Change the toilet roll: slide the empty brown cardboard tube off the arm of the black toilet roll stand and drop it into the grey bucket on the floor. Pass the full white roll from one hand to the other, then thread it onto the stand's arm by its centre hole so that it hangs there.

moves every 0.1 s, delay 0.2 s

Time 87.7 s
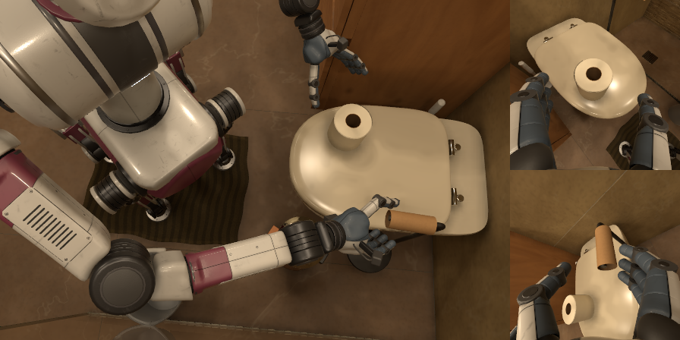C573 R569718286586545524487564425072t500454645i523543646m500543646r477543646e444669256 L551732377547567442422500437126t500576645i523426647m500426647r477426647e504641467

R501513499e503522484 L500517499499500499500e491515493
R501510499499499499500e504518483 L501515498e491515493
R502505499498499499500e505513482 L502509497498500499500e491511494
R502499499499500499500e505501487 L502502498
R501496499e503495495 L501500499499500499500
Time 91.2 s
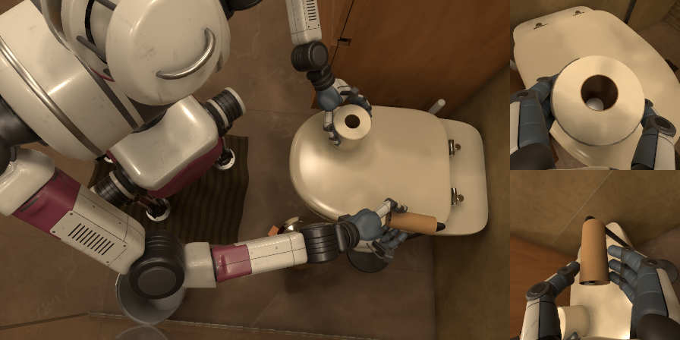C573 R580728289586544525488567426041t500469645i523526647m500528647r477526647e452690263 L565757361555565448432500427098t500562645i523450647m500447647r477443647e515672453

Ri500495500r500495500 Lt500488502i500499500m500505500r500507500
R498500500i500495500r500495500 L500499500t500490501i500502500
R492496501i500499500m500501501r500499500 L499492500t500490501i500507500m500507500r500507500
R484492503t500505498i500499499m500499500r500499499 L498484499499500501500i500508500m500508500r500508500
R471493505t500509498i500498499m500497500r500498499e470522494 L494483497497500504500
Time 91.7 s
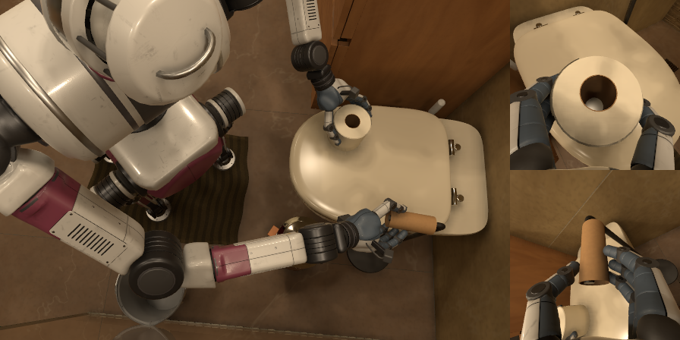C573 R577727289586544525488567426043t500468645i523521647m500529646r477521647e450691263 L565755361555565448432500427094t500559646i523450647m500447647r477447647e515671453

R460496506t500511498i500496499r500496499 L489486494495500507500i500505500
R453499507t500509498m500496499 L483489489492500510500
R451500508i500494498r500494498 L478491485490500512500
R455502508m500495499 L474493483489500514500
R460505507e462516502 L473493481489501515500
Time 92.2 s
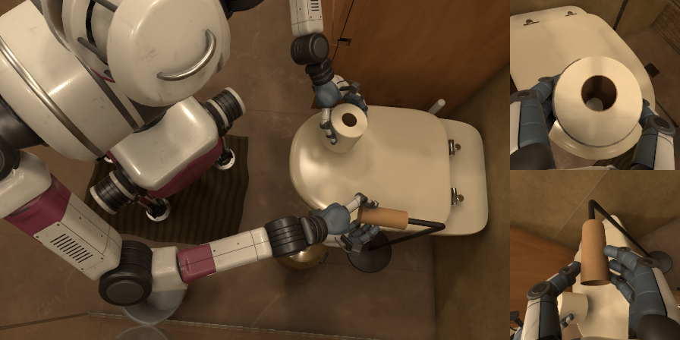C573 R557726292586544525487566426039t500471645i523522647m500528646r477521647e430703259 L557749356546566441433482428092t500559646i523452647m500449646r477448647e518665455

R459511507500500500500r500495499 L473493481489501515500
R455518506501501501500 L472492481488501515500
R452523501503504504500 L473491480488501515500
R452527496505507506500 L474491480488501514500
R453528492506510508500e453510516 L474490481488501514500
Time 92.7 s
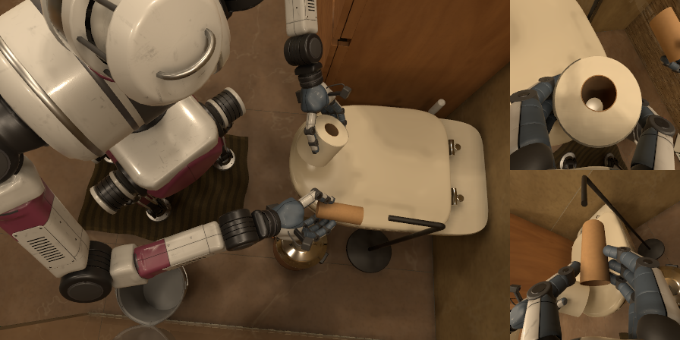C573 R531734295586547522482568429039t500471645i523521646m500527646r477521646e407711262 L541744344525562425443447437091t500558646i523452647m500450647r477449647e518665455

R453528489506511510500e454508518 L474488481488502515500
R453527487507512510500e456504515 L475486481489502515500
R453526486508512510500e457499512 L477485482489501515500
R453525485508512510500e459496511 L478485484489501514500
R453525485507512510500e460493509 L481485486490501512500
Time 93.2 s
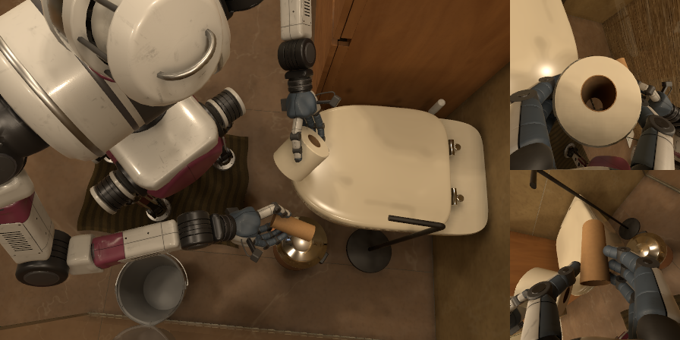C573 R506749288580559512456571445039t500471645i523521646m500527646r477521647e383714269 L527737334508549413460422452091t500558646i523452647m500450647r477449647e517668454

R452525484507512510500e462491506 L486488489492501510500
R452524484508511510500e465486496 L491491492494501507500
R453524484508511510500e469481487 L495496496
R454524483508512510500e472479486
R453525483508512510500e474479487
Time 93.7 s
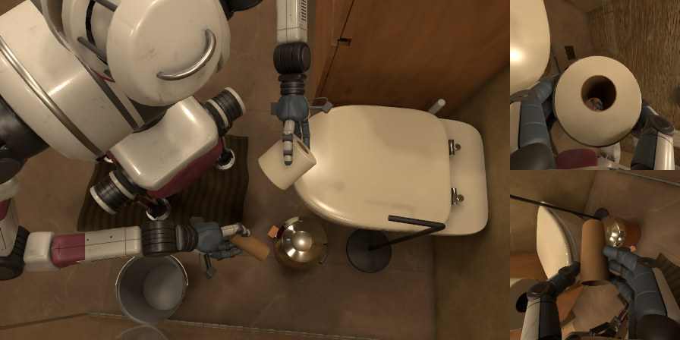C573 R482761281571570506436568464039t500471645i523521646m500527646r477521647e363707269 L521732330501540408471413461091t500558646i523452647m500450647r477449647e516671453

R453525483508512510500e476479487
R453526483508512510500e478479490
R454526484509512510500e482479488 L500499500
R454526484509513510500e484480489
R454527484508513510500e485483493
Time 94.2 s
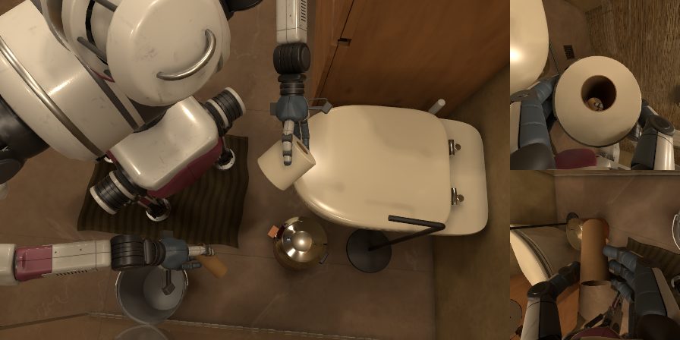C573 R454776271557582503418557494039t500471645i523521646m500527646r477521647e350695263 L521732330501540408470413461091t500558646i523452647m500450647r477449647e516671453

R454528484508512509500e487486496
R455529485509512510500
R456530485509513510500
R456530486508513510500
R458530487508512509500
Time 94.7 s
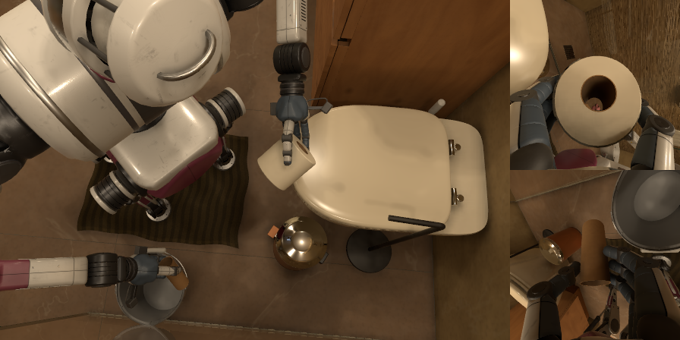C573 R430792263543590505412541523039t500471645i523521646m500527646r477521647e344688260 L521732330501540408470413461091t500558646i523452647m500450647r477449647e516671453

R463528489507511508500
R472521491505509507500e501501500
R480514494504506505500e501501501
R490508497
hold
